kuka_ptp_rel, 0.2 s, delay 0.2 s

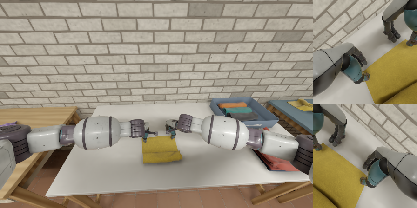R joints 77 46 -85 108 34 -59 59, 675 -103 836, -2 0 -100, 96 26 -2, 33, tips 21 31 153, 30 85 154, 6 85 154. L joints 82 41 -93 112 28 -70 82, 652 74 838, -2 0 -100, -100 3 2, 34, tips 21 -31 153, 30 -85 155, 6 -86 155. Torso joints 517. Base. Head 0 38. Camera 175 0 1503, 79 0 -62, 0 -100 0

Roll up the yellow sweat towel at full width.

R: PTP_REL {A1 -0.38, A2 -0.14, A3 -0.03, A4 -0.40, A5 -0.36, A6 0.36, A7 0.01}
R: GRIP(33.7)
L: PTP_REL {A1 -0.32, A2 -0.23, A3 -0.04, A4 -0.53, A5 -0.30, A6 0.31, A7 0.00}
